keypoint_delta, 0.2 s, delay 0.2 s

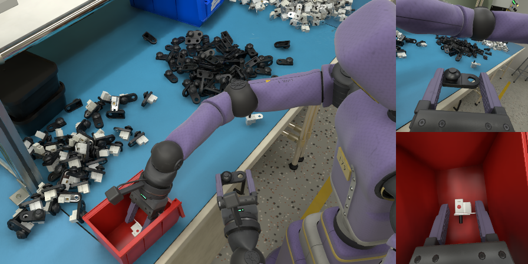R -134 757 396, -39 83 -40, -71 0 70, 38. L 72 667 453, -9 -7 99, 99 -13 8, 52. Camera 791, 0 75 66, 100 0 0

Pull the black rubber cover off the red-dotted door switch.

R501442499501502502500501501 L500500500491501499510499501
